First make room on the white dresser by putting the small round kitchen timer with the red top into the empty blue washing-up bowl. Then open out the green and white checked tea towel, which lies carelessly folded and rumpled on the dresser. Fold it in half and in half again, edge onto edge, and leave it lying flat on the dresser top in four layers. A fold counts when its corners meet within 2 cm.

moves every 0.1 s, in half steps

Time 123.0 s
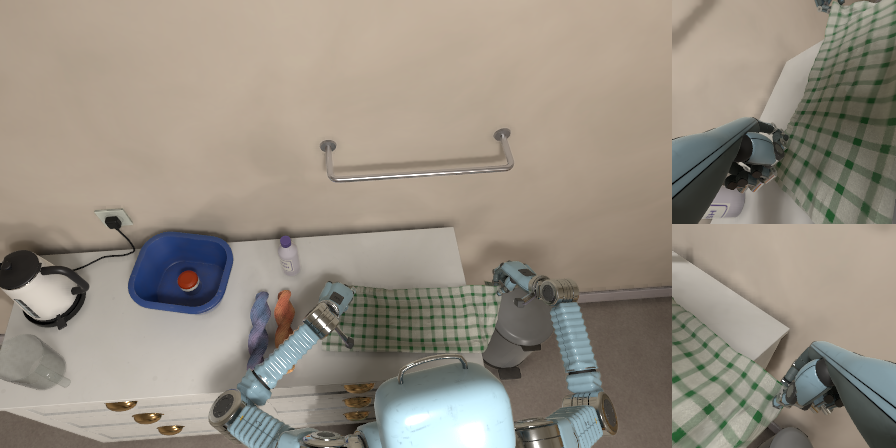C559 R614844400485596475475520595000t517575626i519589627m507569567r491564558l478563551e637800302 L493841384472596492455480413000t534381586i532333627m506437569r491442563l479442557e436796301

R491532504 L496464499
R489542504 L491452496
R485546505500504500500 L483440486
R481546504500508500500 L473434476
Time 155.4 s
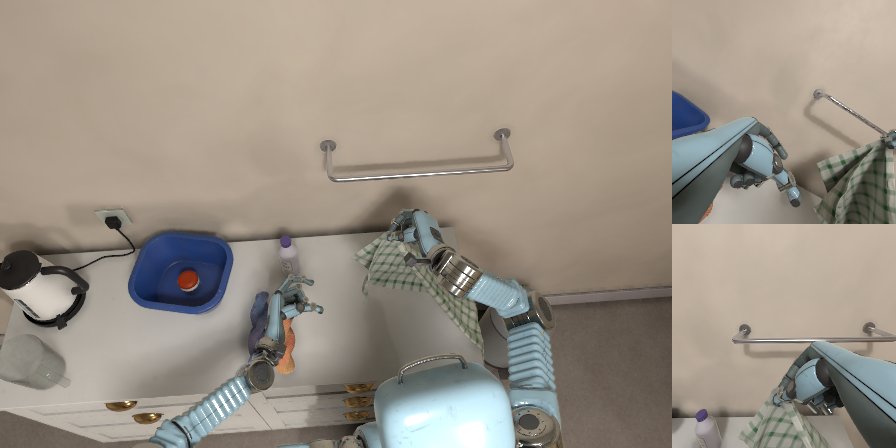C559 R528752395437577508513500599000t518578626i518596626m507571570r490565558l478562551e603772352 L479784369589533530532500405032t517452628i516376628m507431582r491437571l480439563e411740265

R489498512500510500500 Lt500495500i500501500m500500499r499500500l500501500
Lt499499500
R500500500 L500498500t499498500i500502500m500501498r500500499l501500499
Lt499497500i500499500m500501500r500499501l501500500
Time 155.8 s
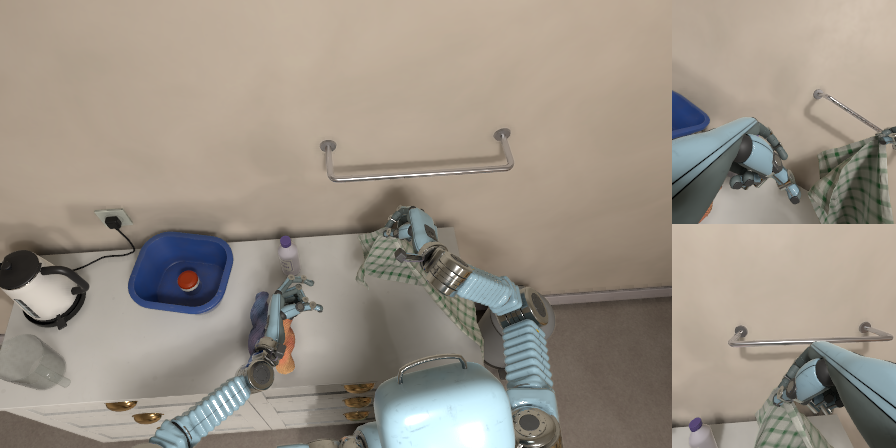C559 R526752398438578512519500598000t518579626i518596626m507571570r490565558l478562551e600771353 L479784369590533530532500405028t517448628i516378628m507430581r490437571l479440563e411740265

hold
hold
hold
hold
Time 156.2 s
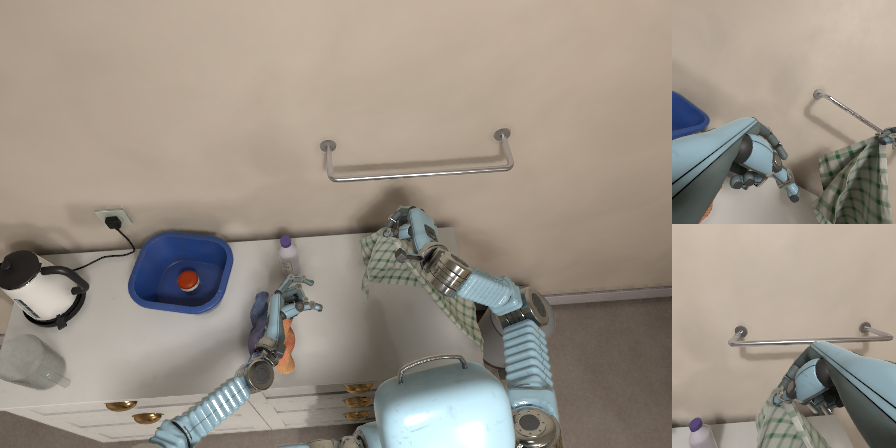C559 R526752398438577512519500598000t518579626i518596626m507571570r490565558l478562551e600771353 L479784369590533530532500405026t516446628i516377628m507431581r491437572l479439563e411740265

hold
hold
hold
hold
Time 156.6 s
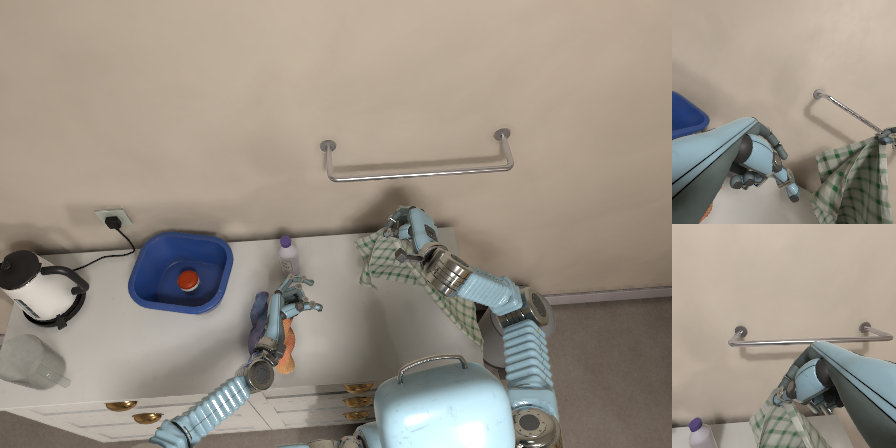C559 R526752398438577512519500598000t518579626i518596626m507571570r490565558l478562551e600771353 L479784369590533530532500405026t516446628i516377628m507431581r491437572l479439563e411740265

hold
hold
hold
hold
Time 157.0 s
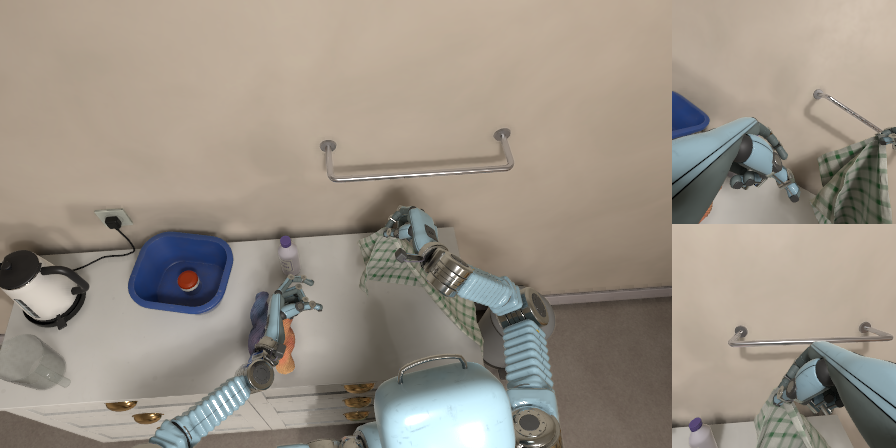C559 R526752398438577512519500598000t518579626i518596626m507571570r490565558l478562551e600771353 L479784369590533530532500405026t516446628i516377628m507431581r491437572l479439563e411740265

hold
hold
hold
hold
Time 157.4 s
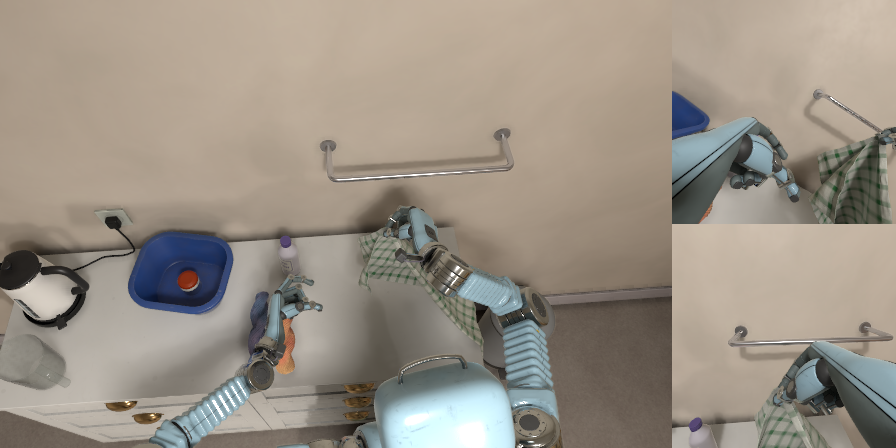C559 R526752398438577512519500598000t518579626i518596626m507571570r490565558l478562551e600771353 L479784369590533530532500405026t516446628i516377628m507431581r491437572l479439563e411740265

hold
hold
hold
hold
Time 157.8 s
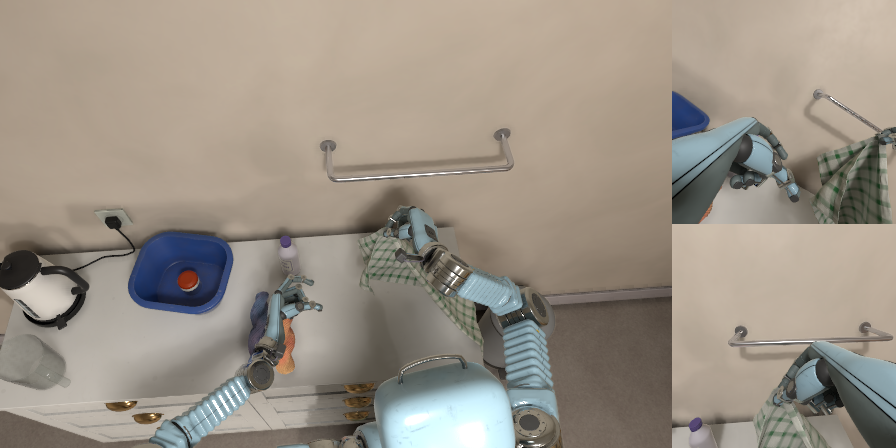C559 R526752398438577512519500598000t518579626i518596626m507571570r490565558l478562551e600771353 L479784369590533530532500405026t516446628i516377628m507431581r491437572l479439563e411740265

hold
hold
hold
hold
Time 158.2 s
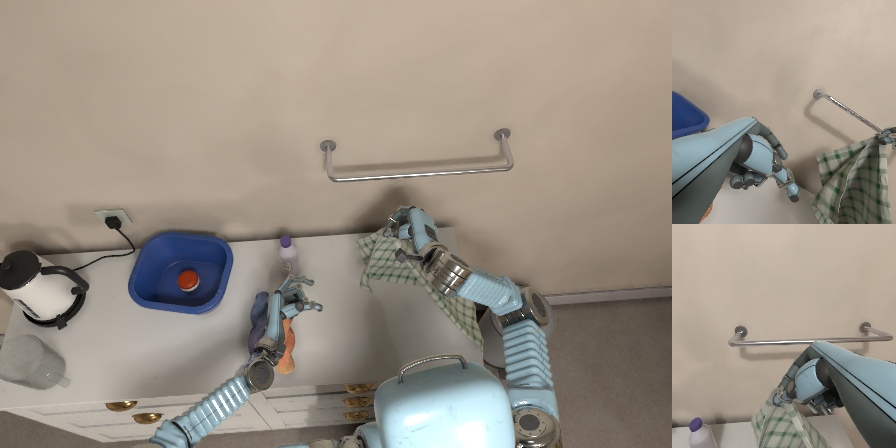C559 R526752398438577512519500598000t518579626i518596626m507571570r490565558l478562551e600771353 L479784369590533530532500405026t516446628i516377628m507431581r491437572l479439563e411740265

hold
hold
hold
hold
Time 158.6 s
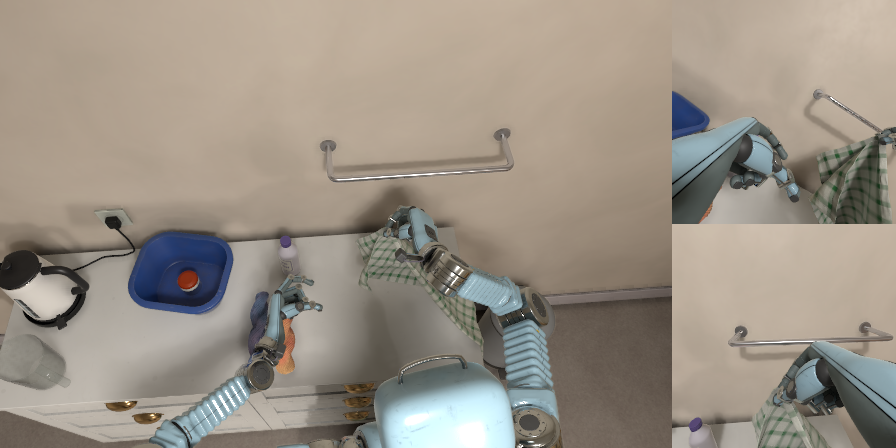C559 R526752398438577512519500598000t518579626i518596626m507571570r490565558l478562551e600771353 L479784369590533530532500405026t516446628i516377628m507431581r491437572l479439563e411740265

hold
hold
hold
hold
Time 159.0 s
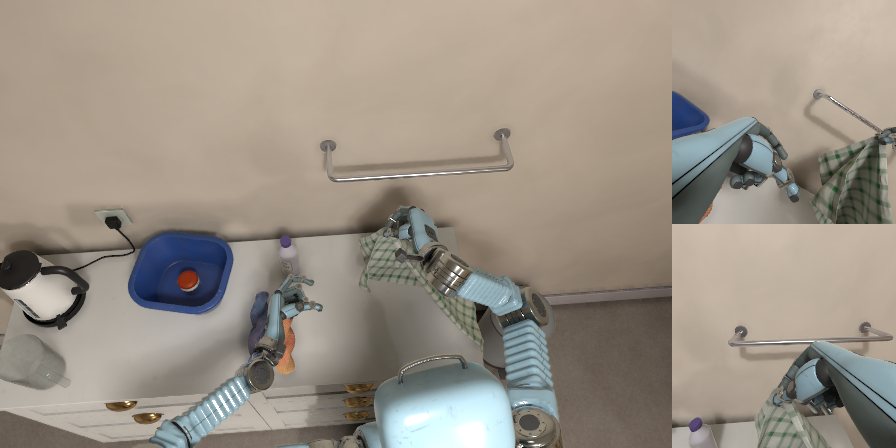C559 R526752398438577512519500598000t518579626i518596626m507571570r490565558l478562551e600771353 L479784369590533530532500405026t516446628i516377628m507431581r491437572l479439563e411740265

hold
L503500507500504500500t499500500i500501500
L505500515500510500500t500498500i500503500m500501498r500500498l501500498
L508500528500518500500t500496500m500501500r500500499l501500500
